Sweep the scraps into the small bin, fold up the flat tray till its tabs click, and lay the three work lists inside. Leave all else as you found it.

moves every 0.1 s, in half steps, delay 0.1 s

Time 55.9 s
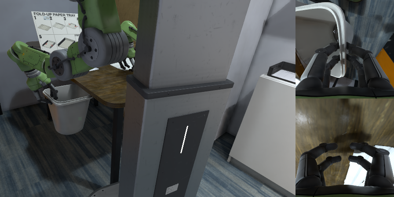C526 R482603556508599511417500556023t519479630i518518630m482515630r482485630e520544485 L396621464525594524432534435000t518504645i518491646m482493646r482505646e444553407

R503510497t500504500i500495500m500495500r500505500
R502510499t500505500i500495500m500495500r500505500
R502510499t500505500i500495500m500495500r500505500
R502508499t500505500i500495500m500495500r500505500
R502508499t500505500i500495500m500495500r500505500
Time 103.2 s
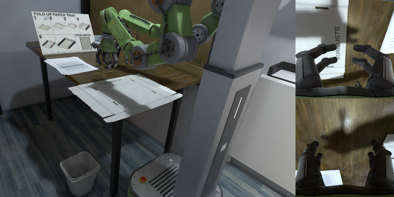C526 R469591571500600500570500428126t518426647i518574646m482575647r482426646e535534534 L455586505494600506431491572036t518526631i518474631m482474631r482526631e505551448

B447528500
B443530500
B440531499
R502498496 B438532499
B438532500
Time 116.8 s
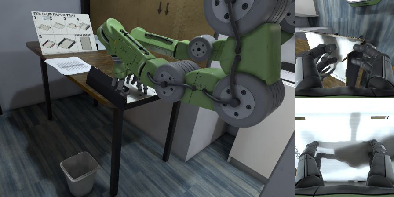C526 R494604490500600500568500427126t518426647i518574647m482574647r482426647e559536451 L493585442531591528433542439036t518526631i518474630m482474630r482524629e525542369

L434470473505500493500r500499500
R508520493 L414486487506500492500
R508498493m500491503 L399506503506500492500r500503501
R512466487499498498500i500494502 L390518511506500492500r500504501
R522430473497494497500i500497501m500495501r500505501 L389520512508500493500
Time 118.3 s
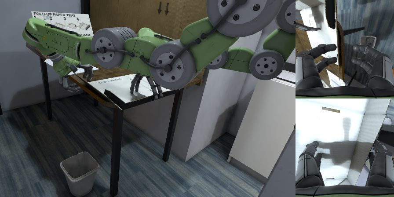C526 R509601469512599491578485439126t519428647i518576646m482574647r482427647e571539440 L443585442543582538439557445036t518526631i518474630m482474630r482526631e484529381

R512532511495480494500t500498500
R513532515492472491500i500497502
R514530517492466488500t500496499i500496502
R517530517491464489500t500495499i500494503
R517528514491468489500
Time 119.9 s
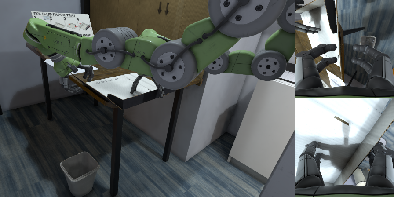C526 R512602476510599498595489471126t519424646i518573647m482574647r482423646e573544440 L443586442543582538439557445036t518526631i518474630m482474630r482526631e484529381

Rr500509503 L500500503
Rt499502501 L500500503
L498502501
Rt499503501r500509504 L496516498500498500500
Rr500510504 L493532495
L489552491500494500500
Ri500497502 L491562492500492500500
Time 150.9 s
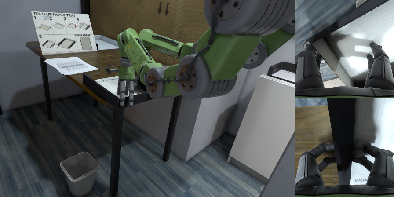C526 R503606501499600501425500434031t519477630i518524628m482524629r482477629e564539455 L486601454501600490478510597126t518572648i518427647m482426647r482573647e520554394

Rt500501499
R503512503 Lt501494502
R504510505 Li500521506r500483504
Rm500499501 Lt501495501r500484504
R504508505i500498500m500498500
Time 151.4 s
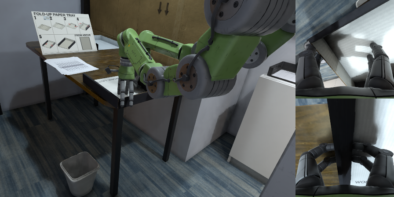C526 R503607502499600500425500434030t519478629i518524629m482524629r482479629e565540455 L486601454501599490478510597126t518572647i518427647m482426647r482573647e520554394

R505508503 Li500520506
R505508503 Lt500495502
R505508506t500500501 Li500519506
hold
R507506505496500501500 Lt501495502i500518506
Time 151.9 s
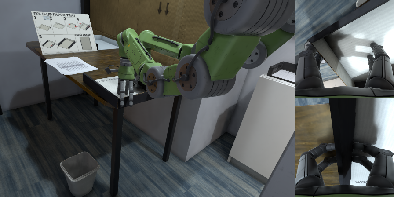C526 R504607502499600500425500434030t519478629i518524629m482524629r482479629e565540455 L486602454501599490478510597126t518573647i518428647m482426647r482574647e520554394

R505506503492500507500 Lt501496502
R504506505491500508500 Lr500484505
R505504506491500508500
R505502506491500508500 Li500517505
R504502505492500509500 Lt500496501
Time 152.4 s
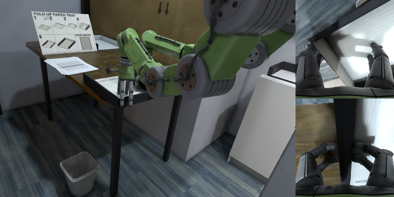C526 R504607502494600495425492434031t519478630i518525629m482524629r482480629e567540457 L486601454501599489479511597126t518573647i518428647m482426647r482574647e520554394

R504502505492500509500
R505502506491500508500 Li500516505
R505502506491500508500 Li500515505
R505502506491500508500 Li500514504
R507500505491500508500t500501499i500495498m500496498r500501499
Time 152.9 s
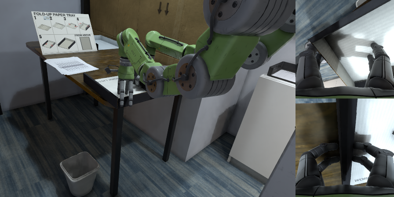C526 R504607502486598488426481435031t519478630i518526630m482525630r482480629e569541458 L485601454501599489479511597126t518574647i518428647m482426647r482574646e520554394

R507500505491500508500 Lt501496501i500513504
Rr500501500
Li500512504
Ri500495498 Li500511504
Li500510504
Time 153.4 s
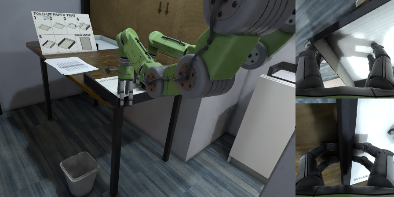C526 R504606502481597483427475436031t519479628i518526630m482525630r482480628e571541459 L485602454502599490480511597126t519574646i518428647m482426647r482574646e520554394

hold
Lt500496502i500510504
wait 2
R504504505506500495500t500499501i500496498m500496499r500499500
R504506505515500484500t500497501i500498499m500498499r500497501 Li500510503
R507508505520500477500t500495502i500500501m500500501r500494502
R505510503522500473500m500501501
R505510503517500477500i500500501m500501501
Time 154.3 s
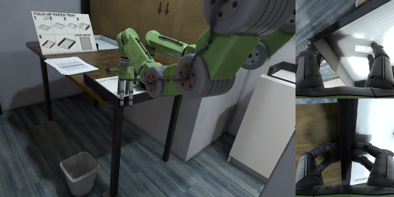C526 R505607503490599492426487434034t519476630i518526630m482525630r482478629e568541457 L486602454501599489480511597126t518574647i518428647m482426647r482574646e520554394

Rm500501501 Li500508503r500483506
Li500507503
Ri500499501 Li500507502
R503508503t500501500i500500501 Li500507502
Rt500505500r500505500 Lr500483505
Lt500497501i500506502
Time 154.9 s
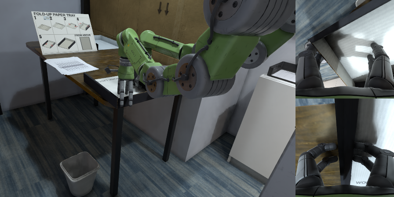C526 R505607503499600500425500434037t519474631i518527630m482527631r482474630e565540456 L485602454502599490480510597126t518574647i518428647m482426647r482574647e520554394

Rr500505500 Li500505502
Rt500502500r500505500 Li500504502
Rr500505500
Rr500505500 Lr500483504
Rt500502500r500505500 Lt500498501i500505502
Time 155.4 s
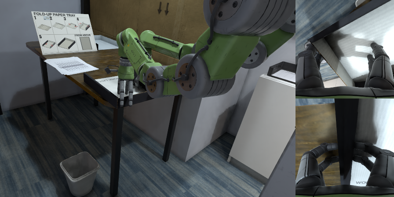C526 R505607503499600500425500434032t519480631i518528630m482527630r482482630e565540456 L485602454502599490480510597126t518573647i518427647m482426647r482574647e520554394

Rr500505500 Li500505502
Rt500502500r500499500
Rt500502500 Lr500484505
Rt500502500 Li500504502
Rt500502500
Lt500499500
Rt500501500
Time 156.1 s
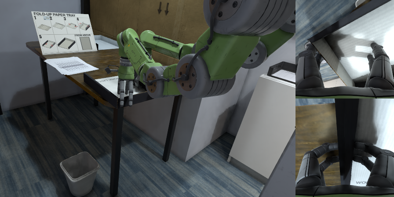C526 R505607503499600500425500434028t519484631i518528630m482527631r482483631e565540456 L486602454501599490479510597126t518574647i518426647m482426647r482574646e520554394

Rt500501500
hold
Rt500501500
hold
Rt500496500
Rt500504496i500487495m500487495r500512494 Lt500498501
Rt500512491i500476488m500476488r500522486 Lr500484506
Rt500517489i500471483m500471483r500527480
Rt500514492i500475486m500476486r500526482 Lt500498501i500505501
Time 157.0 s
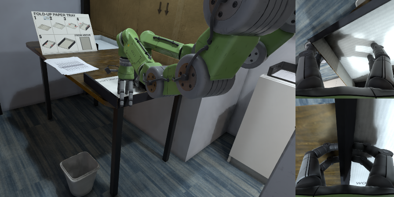C526 R505608503500600500425500434020t519486628i518523628m482522628r482486629e565540456 L485602454502599490480510597126t518574647i518426647m482426647r482574647e520554394

Ri500476487m500477487 Lr500484505
R500502500500500500500i500477488 Lt500497501
Ri500480489m500480489
Rt499510494m500482490r500522484 Lt500498501i500503502r500485504
hold
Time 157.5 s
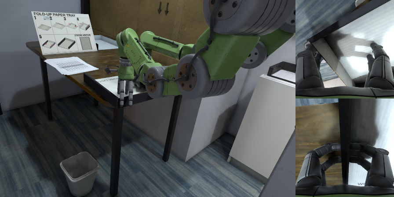C526 R506608504501600500425501434010t519490626i518516627m482515627r482490627e566540456 L485602454502600490479510597126t518573647i518427646m482426647r482573647e520554394

R496498495497500505500i500485491m500485491r500521485 Lr500486504
R495496497491500511500i500486492
R495496497486498515500t501508494i500487492 Lr500487504
R493494495488498516500i500488493m500488493r500519486
R493492495488498516500m500487492
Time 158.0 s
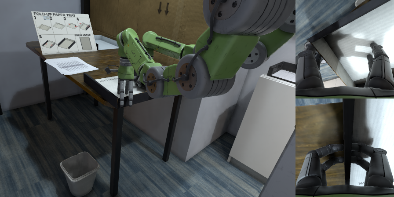C526 R506608504495600495424493435005t518492626i518513626m482513626r482492627e568541457 L485602454502600490479510597126t518573647i518425646m482426647r482573647e520554394

R493492495488498516500 Lt500499500
R493492495486498517500i500487491 Lr500488504
R492492494485498516500i500486490m500486490 Li500506502
R492492494488498513500
Rm500485489 Lr500488504
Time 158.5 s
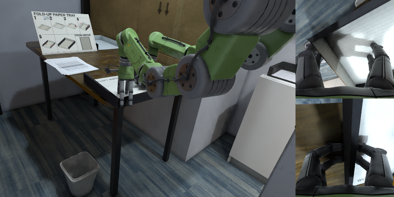C526 R506607504483597485426477437006t519492626i518514628m482513628r482491627e572542459 L485601454502600491479510597126t518573647i518426647m482426647r482573647e520554394

R492496494r500519486
Ri500485489m500485488
Rt500507496i500486489m500486489r500518487 Lr500489504
Rt500503498i500493495m500492495r500510494 L506522489i500504502
Rt500499500i500499500m500499500r500501500 L508508485
Ri500501500m500501500r500499500 L511480482r500488504
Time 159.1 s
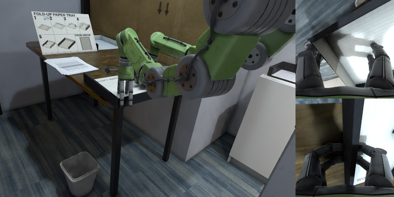C526 R506607503481597484427475437006t519492626i518514628m482514628r482491627e572542459 L486601454502600490479510597126t518574646i518427647m482426647r482574647e520554393

Rt500499500i500502500m500502500r500498500 L512448484t500497502i500502501
R499494496502498499500t500498500i500502499m500502499r500498500 L499424493492496499500t500500501i500498499r500496501
R502490496508500491500t500497500i500503499m500503499r500497500e489500496 L477418501498488501500t500502500i500496499r500507498
R502486496514502483500t500490503i500508501m500507501r500490502 L448442513504478502500t500502499i500496499r500510497
R499484496522504476500t500490503i500506502r500490503 L420478527508470503500i500498499r500508497
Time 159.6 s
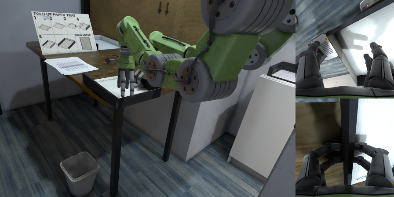C526 R505606503483597485427477436012t519489626i518517628m482517628r482489627e571542459 L485588452503599485476515596126t519573648i518428648m482426647r482566650e519543395

R496474495522502476500t500492503r500492503 L403500534510464505500
R497458497515502481500m500502501r500495501 L397504537512464508500r500502499
R506450500509502489500t500498501r500497501 L404504536514466509500
R512446505i500500501 L413504534514468509500
R519464510 L433508524511474506500
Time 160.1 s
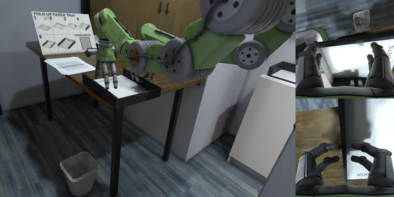C526 R505598503499600500423500436029t519478630i518523630m482523630r482478630e566538455 L460586461503600494448507585126t519574647i518426647m482426647r482574647e504538403

R523490514 L458518515508484506500
R519510513 L480526507507492505500
R508516506 L494528502
R504506502 L500510500
R507490502 L503486497
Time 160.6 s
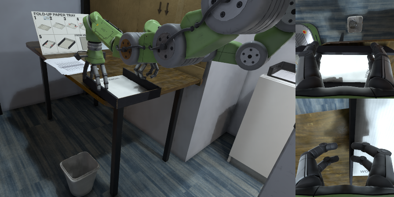C526 R509595506500600500423500436029t519477630i518522630m482523630r482477631e568537456 L450591465500600500436501577126t519574647i518426647m482426647r482574647e498534405

R510472505 L507468502500506500500
R511452506 L514450509500514500500
R511450504 L524452516498526501500
R510458502 L534466521500538500500
R507474502 L538476525500544500500
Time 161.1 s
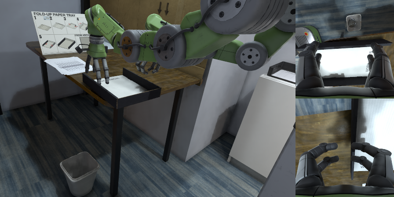C526 R511587508500600500423500436029t519477630i518523631m482523630r482477631e569534457 L452583468500600500445500583126t519574647i518426647m482426647r482574647e499532407

L536478527500546500500
L534480526500542500500
L532484522500538500500
L527486516500530500500
L520488511500522500500
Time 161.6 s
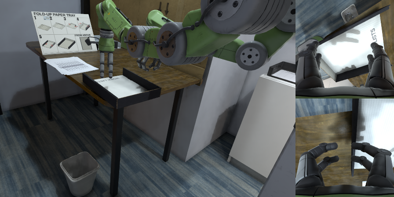C526 R511584508500600500423500436029t519477630i518523631m482523630r482477631e569532457 L461578475500600500481500598126t519574647i518426647m482426647r482574647e503529411

L510492505500512500500
hold
hold
hold
hold
L505498496
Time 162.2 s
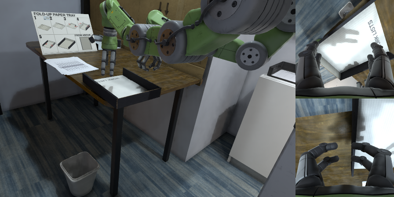C526 R511584508500600500423500436029t519477630i518523631m482523630r482477631e569532457 L463577477500600500492500600126t519574647i518426647m482426647r482574647e504528412

R505498496 L505496493
R505496496 L505496493
L503496495
R503498497
hold
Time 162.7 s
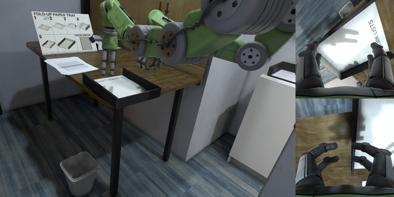C526 R512584508500600500423500436029t519477630i518523631m482523630r482477631e569532457 L464576476500600500491500600126t519574647i518426647m482426647r482574647e504529412

hold
Rt499498502i500502502m500502502r500498502
Rt499489510i500511510m500511510r500489510
Rt500473516i500529516m500529516r500471516
Rt500462514i500543513m500542514r500458513
Rt500465506i500538505m500538506r500462505
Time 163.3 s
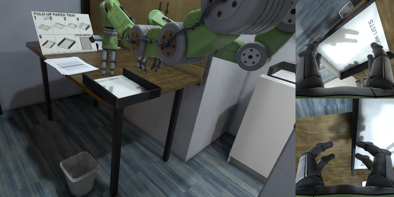C526 R512584508500600500423500436069t518458645i518543645m482543644r482457645e569532457 L464576476500600500491500600126t519574647i518426647m482426647r482574647e504529412

Rt500477500m500523500
Rt500488499i500509499
Rt500495499r500497500
Ri500501500
B501500500
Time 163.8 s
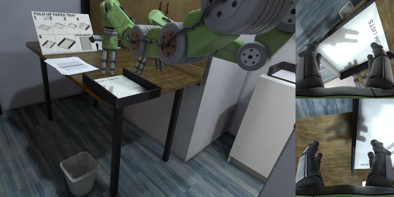C526 R512584508500600500423500436126t518426647i518574647m482574647r482426646e569532457 L464576476500600500491500600126t519574647i518426647m482426647r482574647e504529412

B506498499
B513495498
B520493497
B526490496
B532488495
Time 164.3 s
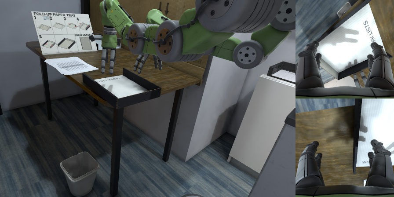C526 R510584514500600500423500437126t518426647i518574647m482574647r482426647e568532462 L462576483500600500492500600126t519574647i518426647m482426647r482574647e502528417

B538486494
B542485493
B546483493
B548482493
B550481492
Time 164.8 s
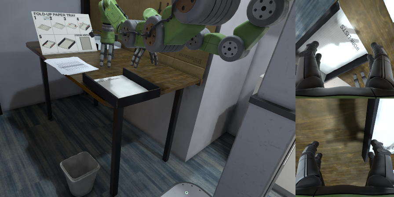C526 R504584538500600500421500439126t518426647i518574647m482574647r482426647e561532482 L455576507500600500494500600126t519574647i518426647m482426647r482574647e495528439

B551481492
B552481492
B550482492
B548482492
B545483493
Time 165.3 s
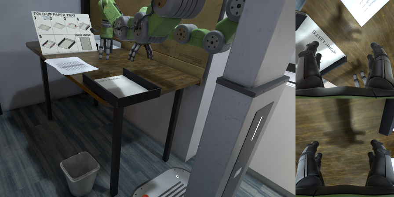C526 R498584567500600500419500441126t518426647i518574647m482574647r482426647e553532510 L448576538500600500497500600126t519574647i518426647m482426647r482574647e486529469

B541485494
B536487495
B530489495
B525491496
B518494497
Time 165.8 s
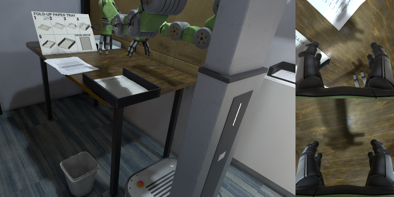C526 R494584590500600500418500443126t518426647i518574647m482574647r482426647e547532533 L443576562500600500500500600126t519574647i518426647m482426647r482574647e479529494

B511496498
hold
hold
hold
hold
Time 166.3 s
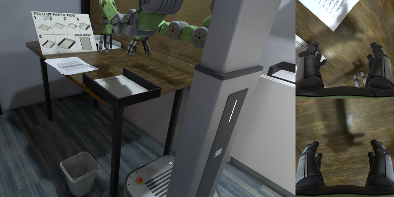C526 R494583592500600500418500443126t518426647i518574647m482574647r482426647e547532536 L443576565499600500500500600126t519574647i518426647m482426647r482574647e478529497

hold
hold
hold
hold
Rt500501500
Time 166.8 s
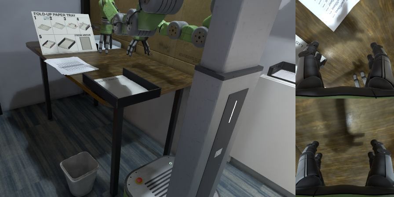C526 R493584592500600500418500443126t518426647i518574647m482574647r482426647e547532536 L443576565500600500500500600126t519574647i518426647m482426647r482574647e478529497

R504498499500506503500t500506500i500494500m500494500r500506500 L498500494502494499500
R507498499501512504500t500512500i500488500m500488500r500512500 L492502494502486499500
R513498499501520507500t500511500i500489500m500489500r500511500 L486504491504478499500
R517496501502526511500t500509499i500490499m500490499r500510499 L480506489509470498500
R520498501502532514500t500506500i500489500m500490500r500510500 L477508486510464496500
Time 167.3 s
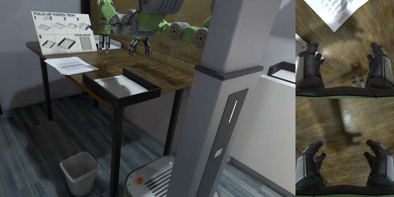C526 R495584593496600501412497453107t518438647i518562647m482562647r482438647e549533536 L440577564500600502488498599126t519574647i518426647m482426647r482574647e477529496

R520498501500538516500t500505500i500489500m500489500r500511500 L474508485510458496500
R523496502500540516500t500505500i500488500m500488500r500512500 L471510485510456496500
R523496502502540517500t500506500i500489500m500489500r500511500 L471512485509456495500
R523498502502540517500t500507500i500489500m500489500r500511500 L471510485509456495500
R523498502502540517500t500508500i500489500m500489500r500511500 L471508485510456496500
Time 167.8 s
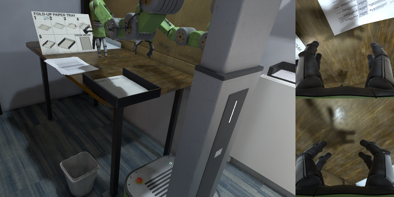C526 R500583594482598506403483486081t518448647i518545647m482545647r482455647e558538531 L433580561502599511451491586126t519574647i518426647m482426647r482574647e473533491

R523498502502540517500t500509500i500495500m500495500r500505500 L471510485510456496500
R523498502502540517500t500509500i500496500m500495500r500505500 L471512485510456496500
R523498502502540517500t500509500 L470510487510456496500
R523498502500542516500t500502500i500492499m500492499r500508499 L471510485510456496500
R523498502500542516500t500512498i500478495m500478495r500522495 L471510485510456496500
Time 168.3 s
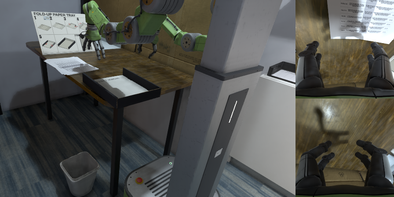C526 R506583595471594517408468522059t518461647i518537647m482536647r482464647e566544524 L425583558499598521420487558126t519574647i518426647m482426647r482574647e471538485

R520498501502540517500t500502500i500498500m500498500r500502500 L471512485510456496500
R521498500503540516500t500501500i500507501m500507501r500493501 L473510487510456496500
R523496502503540516500 L473510487509456498500
R520498501502536514500 L473508487509456498500
R516500500501530513500 L471510485510456496500
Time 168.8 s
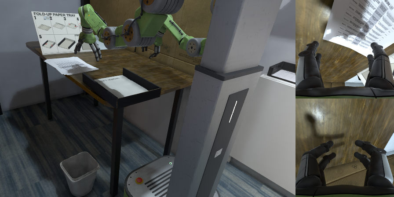C526 R511582596466589530428455553054t518464646i518534646m482534647r482466647e573548516 L416586555492596527403487520126t519574647i518426647m482426647r482574647e470542481

R511498501501522510500 L473510487510456496500
R508498501502514506500 L473512487510456496500
L471510488510456496500
R502500499500502500500 L473510487510456496500
R502498499 L473512487510456496500
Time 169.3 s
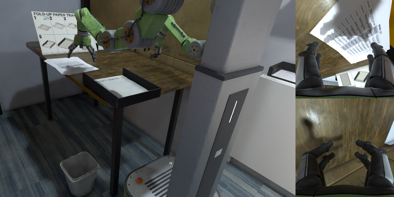C526 R513582597465587536440450562055t518464646i518536646m482535647r482465647e576550512 L408589552484594531403491478126t519574647i518426647m482426647r482574647e469545477

L473512487510456496500
L474510488510456496500
L474510488509456498500
L477514488509462498500
L481520490506468498500
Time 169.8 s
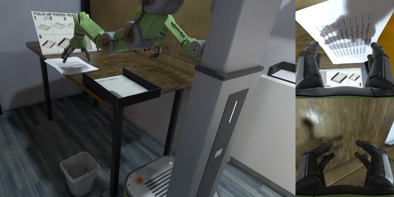C526 R513582597466587536440450562055t518464646i518536646m482535647r482465647e576550512 L400593549475592530420498440126t519574647i518426647m482426647r482574647e469547475

L489532494504480499500
L497538500
L514534509
L525520523
L543510537
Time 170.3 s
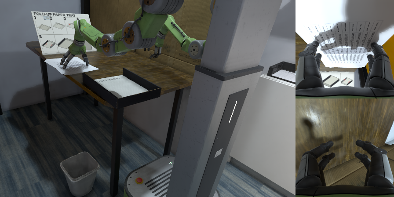C526 R513582597466587536440450562055t518464646i518536646m482535647r482465647e576550512 L400601550472591530427500431126t519574647i518426647m482426647r482574647e470548475

L555502548500500500500
L559502552
L557502554t500499500
L557502554
L559502552500498500500i500499499
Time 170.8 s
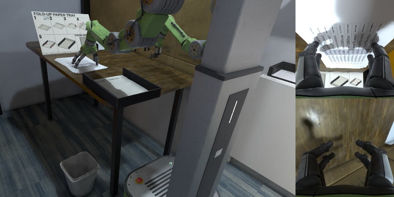C526 R513582597466587536440450562055t518464646i518536646m482535647r482465647e576550512 L413602563472591530428500431126t518575646i518427647m482426647r482574647e475547481

L559502552
L559502552
L562500550i500499500e522488534
L563502546t500498501
L567500540499500498500
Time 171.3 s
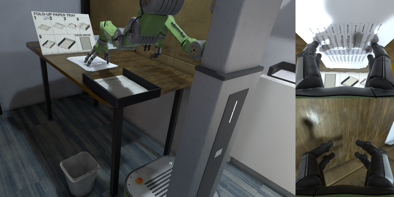C526 R513582597466587536440450562055t518464646i518536646m482535647r482465647e575550512 L428602577471591529428500430126t518575646i518426646m482426647r482574647e481543489

L571502533
L573502524497502497500
L577502515496502495500
L577502510496500495500t501499500
L579502508496500495500
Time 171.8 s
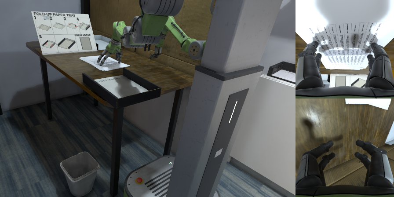C526 R513582597466587536440450562055t518464646i518536646m482535647r482465647e575550512 L447602585474593527428500431126t518574647i518426646m482426647r482574647e488541495

L577502507496500495500
L577502507496500495500
L577502507496500495500
L576502505496500495500
L564502503i500500501
